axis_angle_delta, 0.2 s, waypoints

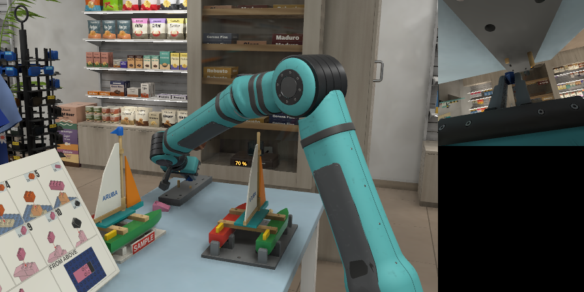R 639 -665 824, -12 -81 -58, 99 -15 0, 15. Base. Camera 264 816 1258, 18 -96 -21, -98 -19 1

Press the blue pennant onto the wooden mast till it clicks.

position: 0.0 0.1 0.7; gripper: 0.0
base: 0.0 0.0 0.0
